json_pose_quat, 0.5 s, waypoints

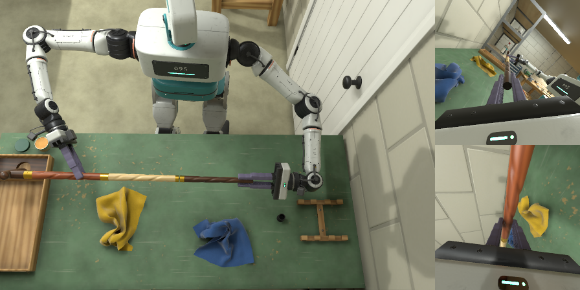R 542 -318 196, 79 53 -30, -34 -3 -94, 26. L 515 247 185, 5 -100 2, -67 -2 74, 19. Base. Camera 878 144 1413, -37 1 -93, -7 100 3
{"right": {"position": [0.542, -0.318, 0.196], "rotation": [0.541, -0.677, 0.441, -0.234], "gripper": 0.026}, "left": {"position": [0.515, 0.247, 0.185], "rotation": [0.658, 0.660, -0.235, 0.275], "gripper": 0.019}, "base": [0.000, 0.000, 0.000]}

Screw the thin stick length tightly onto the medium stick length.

{"right": {"position": [0.541, -0.317, 0.199], "rotation": [0.546, -0.673, 0.441, -0.232], "gripper": 0.000}, "left": {"position": [0.514, 0.246, 0.185], "rotation": [0.422, 0.444, -0.542, 0.575], "gripper": 0.013}}
